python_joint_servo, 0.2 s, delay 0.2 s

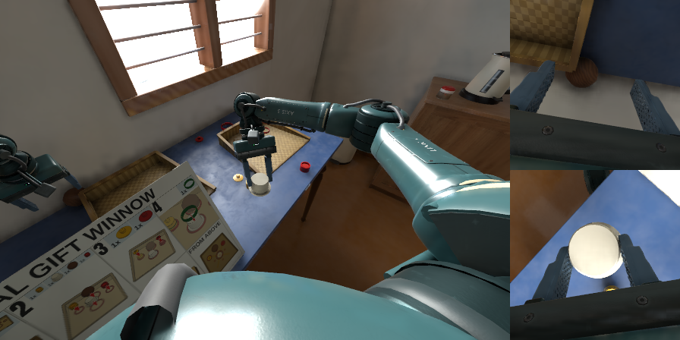R joints 78 32 -85 75 -76 107 -130, 443 -177 125, -51 4 -86, 7 100 1, 52. L joints 99 49 -114 82 -99 66 -116, 583 354 135, 28 15 -95, -47 88 0, 85. Torso joints 368. Base. Camera 105 -30 538, 65 -26 -71, -37 -93 0
right.servo_j([1.358, 0.557, -1.478, 1.315, -1.332, 1.861, -2.268])
right.gripper.move(0.052)
left.servo_j([1.733, 0.860, -1.986, 1.433, -1.727, 1.144, -2.021])
left.gripper.move(0.085)
torso.move(0.368)
base.move(0.000, 0.000, 0.000)

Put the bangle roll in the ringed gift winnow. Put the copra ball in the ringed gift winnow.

right.gripper.move(0.049)
left.servo_j([1.596, 0.655, -2.006, 1.137, -1.900, 1.010, -1.792])
left.gripper.move(0.094)
